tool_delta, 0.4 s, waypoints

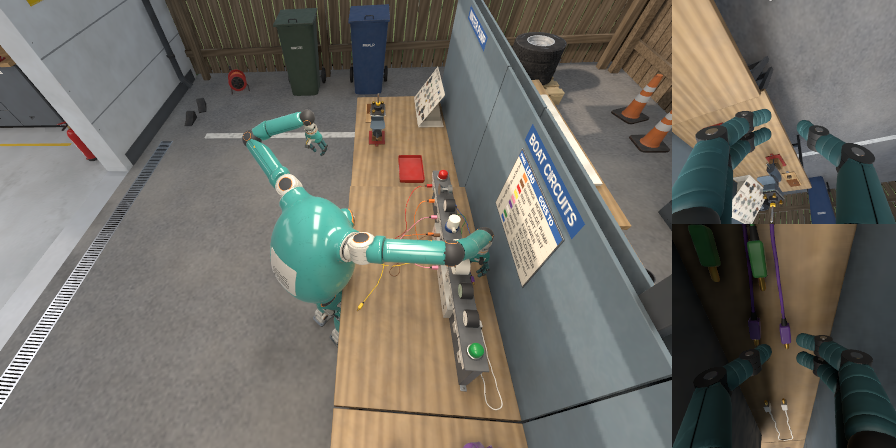R 561 1338 732, 2 98 -22, 100 -4 -7, 27, tips 0 -22 145, 12 21 146, -12 21 146. L -164 1044 1325, 10 98 19, -89 0 46, 28, tips 0 23 145, 12 -22 147, -12 -22 146. Base. Camera 2197, -5 78 62, 100 7 0

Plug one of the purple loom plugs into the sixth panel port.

R505503533499500494488t500509498i500494499m500493499 L500500500500500500501t500500500i500499500m500500500 B500500500
